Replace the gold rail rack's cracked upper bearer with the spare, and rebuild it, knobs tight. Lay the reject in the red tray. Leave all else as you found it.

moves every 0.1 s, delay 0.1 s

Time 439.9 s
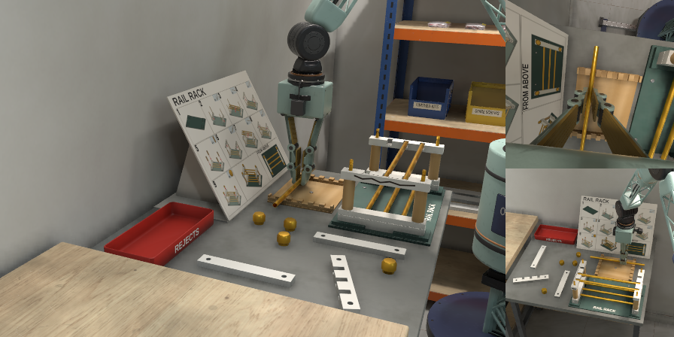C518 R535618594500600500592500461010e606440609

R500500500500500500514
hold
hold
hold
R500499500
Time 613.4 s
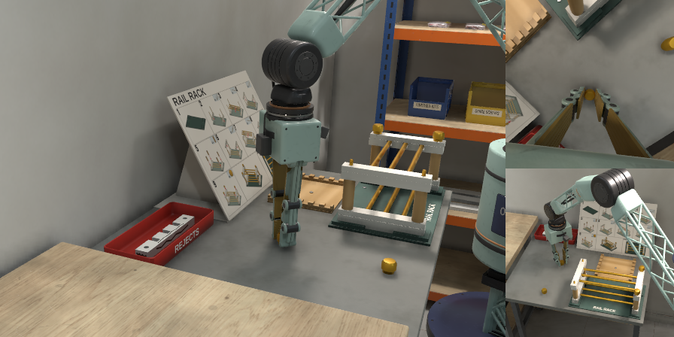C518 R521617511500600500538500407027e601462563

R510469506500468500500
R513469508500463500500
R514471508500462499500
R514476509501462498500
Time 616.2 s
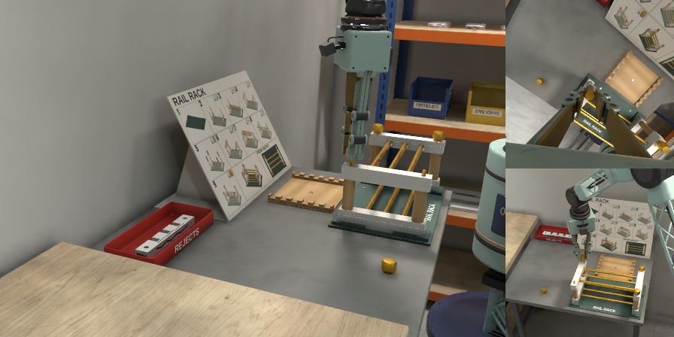C518 R557580536500600500488500599027e637426587

R500501500
R500503500
R500505500
R500505500
R500504500
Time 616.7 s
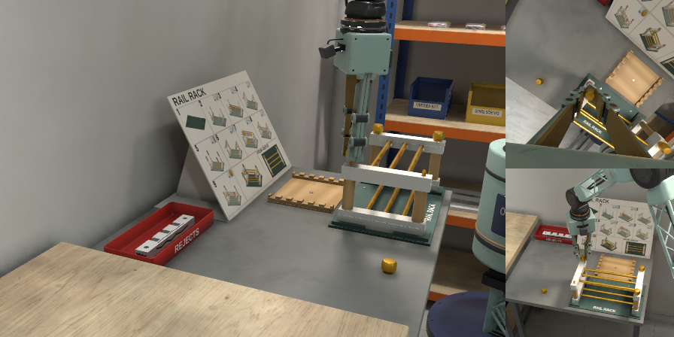C518 R557582536500600500488500599027e636426586

R500504500
hold
R500502500
R500501500
hold
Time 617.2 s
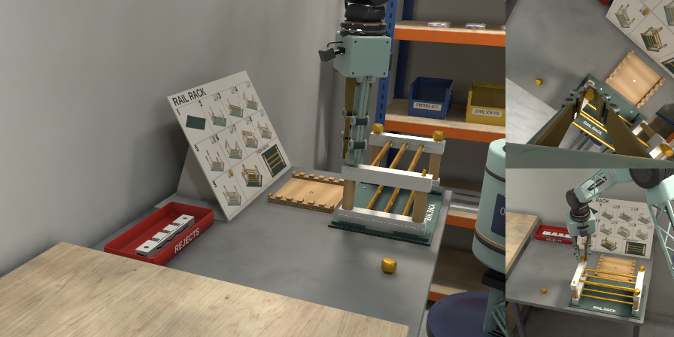C518 R556583536500600500488500599027e636427586

hold
R500501500500517500500
R500501500500534500500
R500501500500542500500
R500501500500543501500
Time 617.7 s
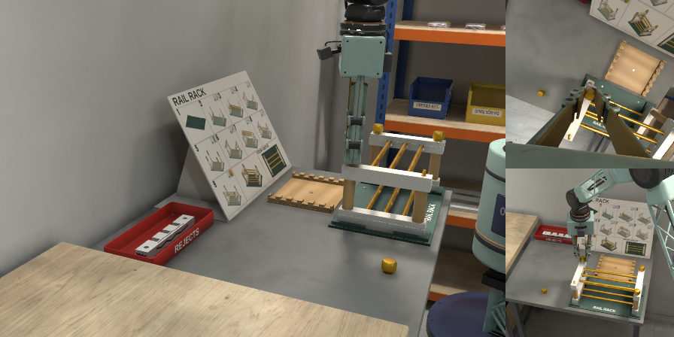C518 R556583536500600500527500596027e636427586

R500501500500543501500
R500501500500543500500
R500501500500542500500
R500501500500542500500
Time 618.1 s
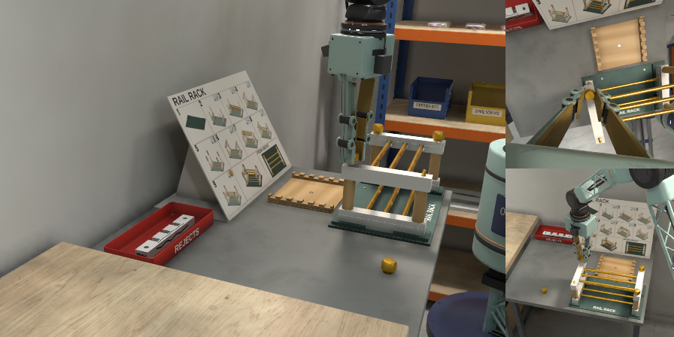C518 R556583536500600500578500562027e636426586

R500501500500542500500
R500501500500543500500
R500501500500542500500
R500501500500542500500
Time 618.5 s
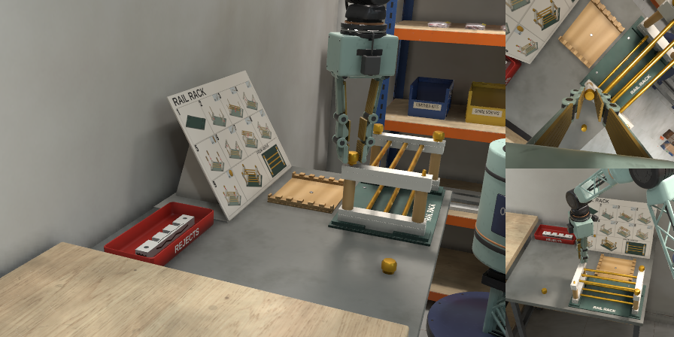C518 R557583536500600500600500505027e636427586

R500501500500542500500
R500501500500542500500
R500501500500542500500
R500501500500542500500
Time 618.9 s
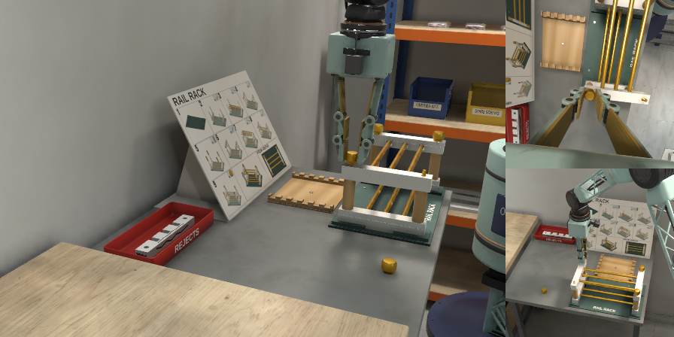C518 R556583536500600500584500447027e636427586

R500501500500543500500
R500501500500543500500
R500501500500542501500
R500501500500542500500
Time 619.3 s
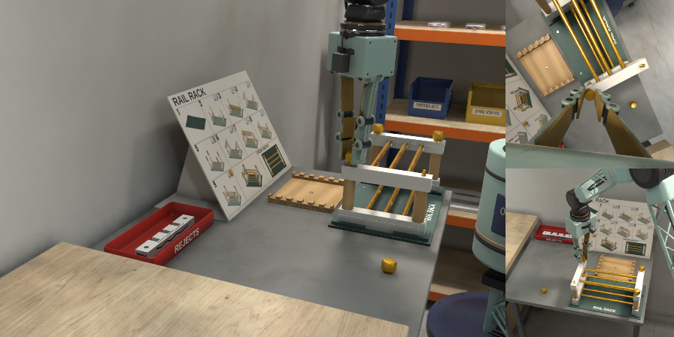C518 R556583536500600500537500407027e636426586

R500501500500542500500
R500501500500542500500
R500501500500542500500
R500501500500542500500
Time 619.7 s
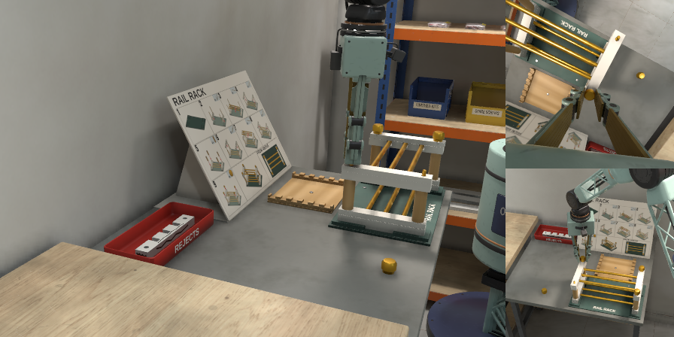C518 R556583536500600500477500403027e636426586

R500501500500542500500
R500501500500542500500
R500501500500542500500
R500501500500542500500
